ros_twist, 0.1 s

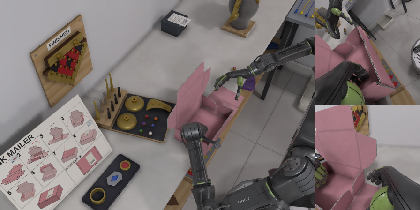R 428 -164 85, 2 69 -72, 99 9 11, 85, tips 15 -3 125, 21 97 126, 4 97 125, -13 97 122, -26 94 107. L 431 105 20, 9 7 -99, -4 100 6, 58, tips 14 -10 124, 20 -83 125, 4 -82 125, -12 -78 122, -27 -80 109. Base. Camera 147 877 1262, 34 -54 -77, -85 -53 0

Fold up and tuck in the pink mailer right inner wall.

right_twist: {linear: {x: -0.022, y: -0.046, z: 0.011}, angular: {x: -0.06, y: -0.34, z: 0.39}}
right_gripper: {position: 0.077}
right_thumb: {thumb_x: 0.000, thumb_y: 0.000, thumb_z: 0.000}
right_index: {index_x: 0.000, index_y: 0.000, index_z: 0.000}
right_middle: {middle_x: 0.000, middle_y: 0.000, middle_z: 0.000}
right_ring: {ring_x: 0.000, ring_y: 0.000, ring_z: 0.000}
right_little: {little_x: 0.000, little_y: 0.000, little_z: 0.000}
left_twist: {linear: {x: 0.000, y: 0.000, z: 0.000}, angular: {x: 0.00, y: 0.00, z: 0.00}}
left_gripper: {position: 0.056}
left_thumb: {thumb_x: 0.000, thumb_y: 0.000, thumb_z: 0.000}
left_index: {index_x: 0.000, index_y: 0.000, index_z: 0.000}
left_middle: {middle_x: 0.000, middle_y: 0.000, middle_z: 0.000}
left_ring: {ring_x: 0.000, ring_y: 0.000, ring_z: 0.000}
left_little: {little_x: 0.000, little_y: 0.000, little_z: 0.000}
cmd_vel: {linear: {x: 0.000, y: 0.000}, angular: {z: 0.00}}
